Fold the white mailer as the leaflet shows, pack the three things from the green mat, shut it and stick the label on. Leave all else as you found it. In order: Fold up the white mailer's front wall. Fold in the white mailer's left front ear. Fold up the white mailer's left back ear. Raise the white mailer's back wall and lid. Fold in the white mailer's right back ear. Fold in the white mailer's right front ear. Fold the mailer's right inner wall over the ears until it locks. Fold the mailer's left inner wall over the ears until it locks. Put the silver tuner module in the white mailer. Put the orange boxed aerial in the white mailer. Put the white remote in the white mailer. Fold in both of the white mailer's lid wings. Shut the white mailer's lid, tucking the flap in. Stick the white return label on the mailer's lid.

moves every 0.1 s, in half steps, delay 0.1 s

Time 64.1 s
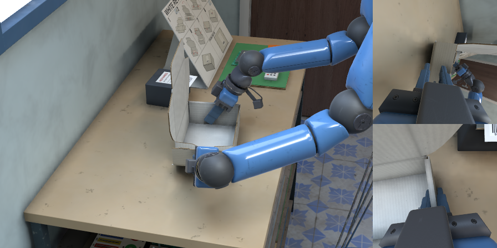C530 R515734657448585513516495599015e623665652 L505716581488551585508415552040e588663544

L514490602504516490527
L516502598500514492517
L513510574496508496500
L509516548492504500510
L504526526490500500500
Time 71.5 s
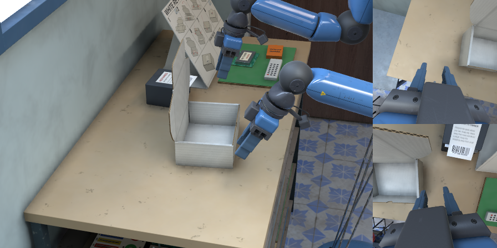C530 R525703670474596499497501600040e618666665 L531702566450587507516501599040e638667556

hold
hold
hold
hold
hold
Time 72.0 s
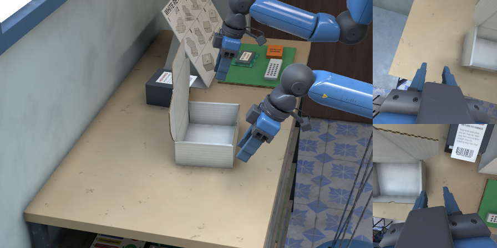C530 R524703668474597499496500600040e617666665 L531703564450587508515500599040e639667556

hold
hold
hold
hold
R515504548496530498500
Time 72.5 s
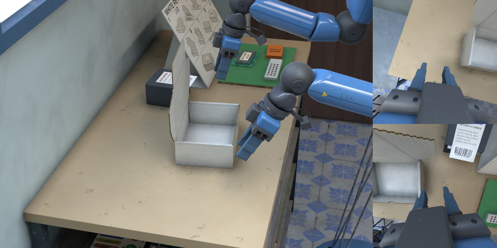C530 R524703669474597499496500600040e617666666 L531703565450587507515500599040e639667557

R530508597492560494500
R536510615490570492500
R534510615492570492539
R534510615492572494500
R534510613492572494500
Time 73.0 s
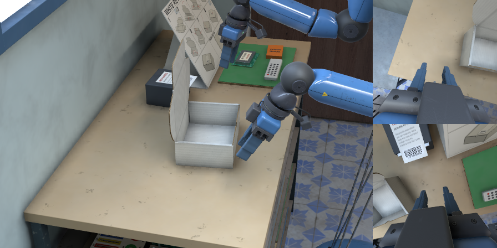C530 R532705695480598504550506586040e619666670 L531702565450587507515500599040e639667556

R534510611492570492500
R534510611492570492500
R534510613492570492500
R534510615492570492500
R534510615492570492500
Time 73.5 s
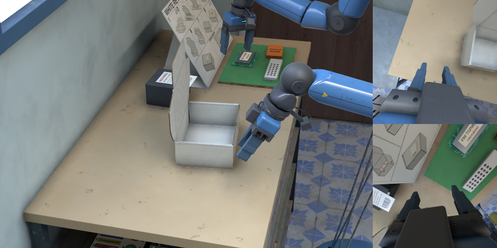C530 R543708729491600505595507529079e613663681 L531703565450587507515500599040e639667556

R534510613494570492500
R534512611494570492500
R532518607492566494500
R530542595494546496500
R523562576498524498500
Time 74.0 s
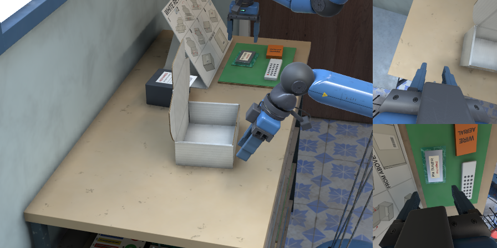C530 R551713756499600500596501472079e607656696 L531703565450587507515500599040e639667557

R513546542
R502516512
R498500498502500500500
R500498496
hold
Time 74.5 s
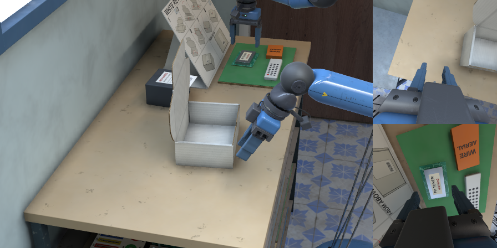C530 R554721764500600500594500465079e605652704 L531703565450587507515500599040e639667557

hold
hold
R500500502
hold
hold
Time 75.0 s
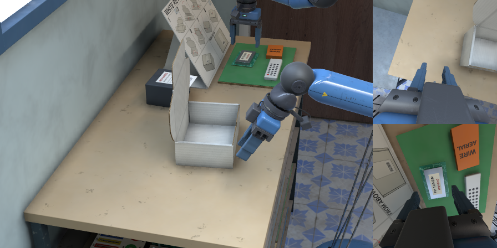C530 R554721764500600500594500466079e605652703 L531703565450587507515500599040e639667556

R500498500
hold
hold
R504532500500498500494
R508562500
R506562500
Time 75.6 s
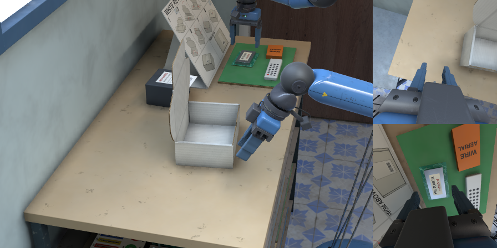C530 R554726764500600500594500466079e604652704 L531703565450587507515500599040e639667556

R502546502
R500524500
R500508500500500500494
R500500498
R500498498500500500494
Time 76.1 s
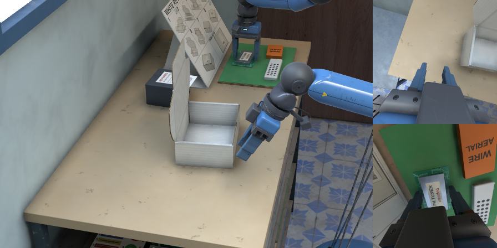C530 R555734765500600500594500467067e603650706 L531703565450587507515500599040e639667557

hold
R500500500500500500494
hold
R502500500500500500494
hold
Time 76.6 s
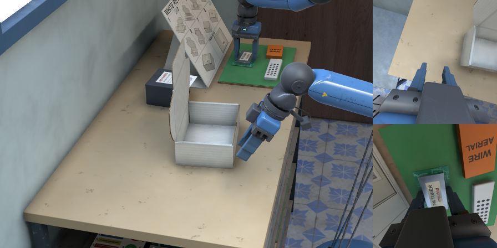C530 R555734764500600500594500467055e603650706 L531703565450587507515500599040e639667556

R500498500500500500494
hold
R500490500
R500446500
R500400496500498500500
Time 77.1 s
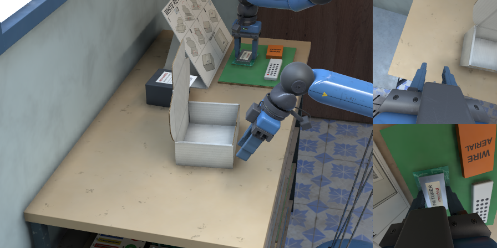C530 R555732764500600500594500467052e603650706 L531703565450587507515500599040e639667556

R494386478500492500500
R487398452500480500500
R477438420500464500500
R466478393500448500500
R462498381500440498500
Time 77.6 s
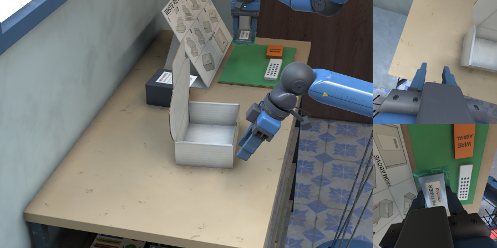C530 R551709752500600501599500486052e607656697 L532703565450587507515500599040e639667557

R464502379498440498500
R464502379498442500500
R464502379498442500500
R464502381500440500500
R464504381500440500500
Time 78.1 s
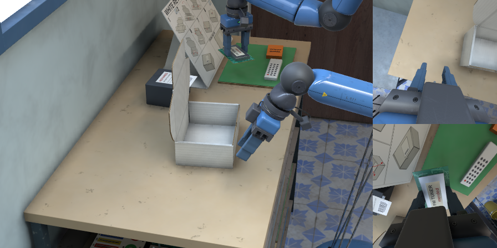C530 R541709719501600501591499542052e609662681 L531703565450587507515500599040e639667556

R464504381498440500500
R464502381498442500500
R462502381498442500500
R462502381498442500500
R464502381498440502500
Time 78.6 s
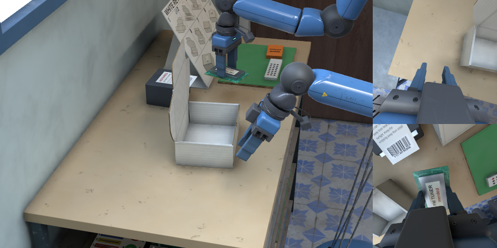C530 R530711686501600501554499584052e608663671 L531703565450587507515500599040e639667557

R464502381498444502500
R464502383500458500500
R462500381500474500500
R462500381498488500500
R466502389498496500500
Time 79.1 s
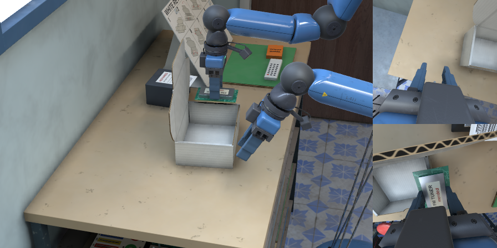C530 R520711653500600501518499598052e601660662 L531703565450587507515500599040e639667556

R481500432
R494498478
hold
hold
hold
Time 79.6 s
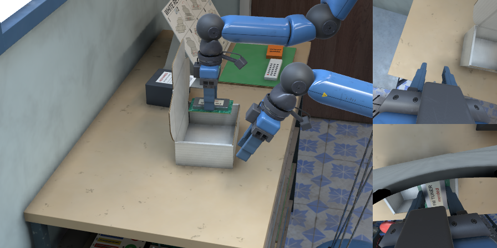C530 R517712641500600500517500599052e595657656 L531703565450587507515500599040e639667556

hold
R498538498
R498578498
R500592500
R500586500500498502500
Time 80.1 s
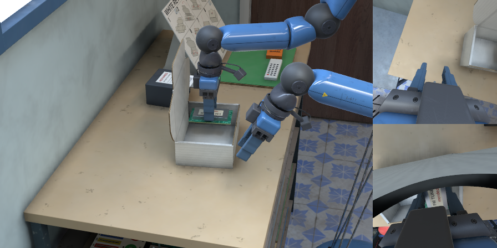C530 R516723641501600500517500598052e594656656 L531703565450587507515500599040e639667557

R500566500
R500540500500500500513
R500518500
hold
hold
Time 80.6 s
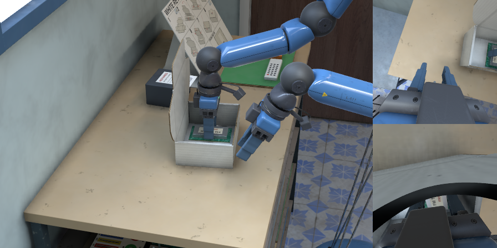C530 R516736641500600500517500599065e591655655 L531703565450587507515500599040e639667556

hold
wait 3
R500498498
hold
hold
hold
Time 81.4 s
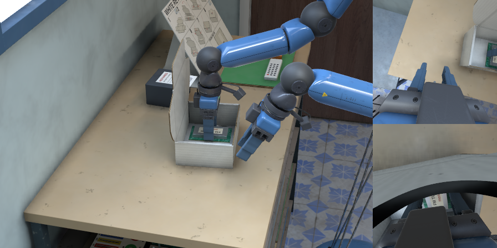C530 R516735641500600500517500599065e591655655 L531703565450587507515500599040e639667556

R500446500
R502394502
R508378514
R519390532500500500500
R533428565
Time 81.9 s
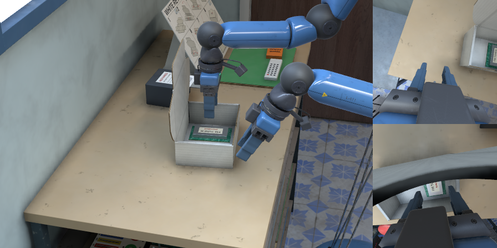C530 R517715643500600500517500599065e595657657 L531703565450587507515500599040e639667557

R548470597500500498517
R554494613500502498500
R556502615500508500500
R558504615502526500500
R558502613502544498500
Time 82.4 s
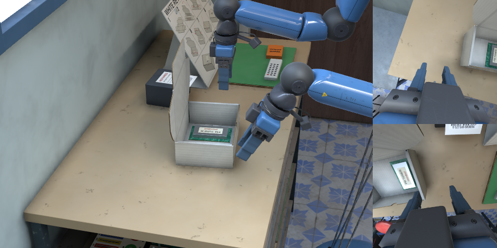C530 R532708673499600500526500597082e611664667 L531703565450587507515500599040e639667557

R556502613500554498500
R556504613500556500500
R556504615502556500500
R556502617502556500500
R558502615502554498500
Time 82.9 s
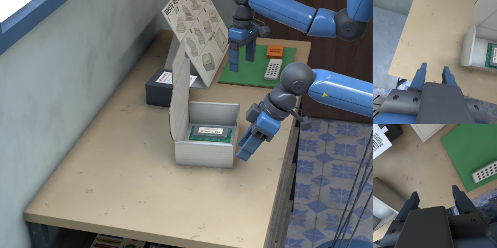C530 R546709700499600500566501575082e618666671 L531703565450587507515500599040e639667556

R556504613502554498500
R556504613502556500500
R556502615502556500500
R556502615500554500500
R556502615500554500500
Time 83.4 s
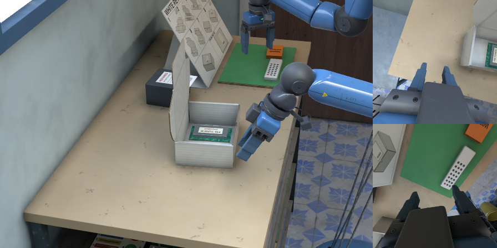C530 R561710731500600500594500533082e621665678 L531703565450587507515500599040e639667557

R556502615502556498500
R554502615502554498500
R556504615502548500500
R554510613502540500500
R548538599502524500500
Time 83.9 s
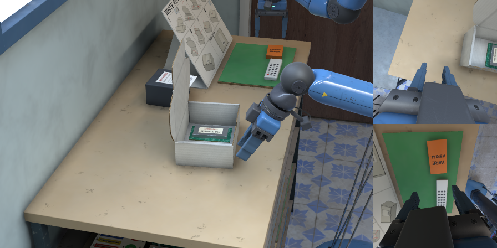C530 R576711762500600500599500485082e619661693 L531703565450587507515500599040e639667557

R539562579
R523546546
hold
R500500502
hold
